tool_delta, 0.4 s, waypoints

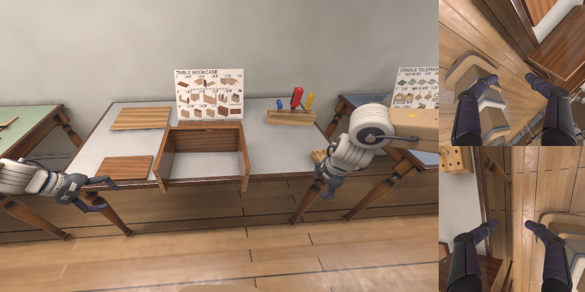R 348 514 335, 16 96 22, 1 23 -97, 47, tips 0 -32 146, 0 31 147. L -370 527 298, 46 85 26, 50 -49 72, 48, tips 0 32 146, 0 -33 147. Base. Head 0 44. Camera 660, 0 70 72, 100 0 0

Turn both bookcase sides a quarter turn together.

R433494491518509452501t500500500i500500500 L480531518507523533501t500500499i500499500 B500500500
